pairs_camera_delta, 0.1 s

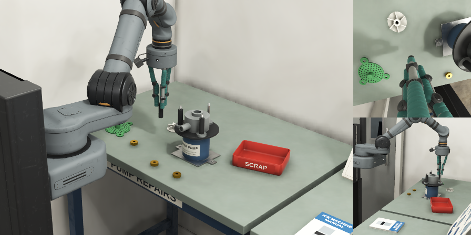R -52 -48 1980, -2 91 41, 97 12 -22, 15. Base. Camera 912, 2 -91 -42

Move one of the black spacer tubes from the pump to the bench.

position x=-27 y=+34 z=+32 rotation rx=+0.6 ry=-0.1 rz=+0.1 grip=-3 | base forward=+0 left=+0 turn_left=+0.0
